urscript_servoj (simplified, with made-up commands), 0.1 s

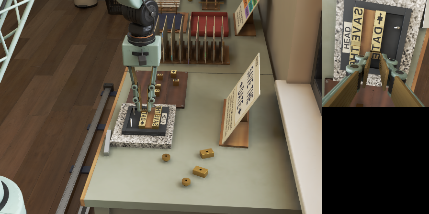R joints 32 32 117 0 31 144, 597 -347 63, 0 0 -100, -8 100 0, 20. Torso joints 54. Base. Camera -830 -664 923, 84 15 -51, 17 -99 -2
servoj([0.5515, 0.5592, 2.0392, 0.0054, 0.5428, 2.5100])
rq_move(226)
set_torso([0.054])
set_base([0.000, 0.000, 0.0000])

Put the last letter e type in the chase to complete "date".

servoj([0.5553, 0.5617, 2.0442, 0.0041, 0.5325, 2.5074])
rq_move(237)
set_base([0.000, 0.000, 0.0002])
